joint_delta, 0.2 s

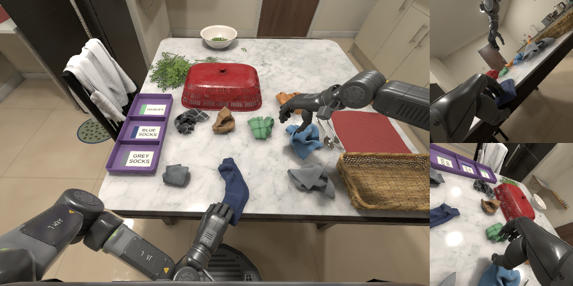R joints 89 62 -99 101 88 -42 -1, 501 -254 180, 0 1 -100, 77 64 1, 44, tips 15 18 124, 21 76 125, 4 77 125, -12 77 122, -27 79 109. L joints 41 21 -126 111 -56 -86 107, 249 -36 1, 57 -31 -76, -67 37 -65, 34, tips 15 -24 124, 21 -72 125, 4 -73 125, -13 -70 122, -28 -72 109. Torso joints 321. Base. Head 0 52. Camera 76 -1 644, 60 0 -80, 0 -100 0

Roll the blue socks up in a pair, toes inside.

Rt500500500i500499500m500500500r500499500l500499500 L512506518533562516471494t500497500i500504500m500504501r500504500l500503500 B500500500 E499499
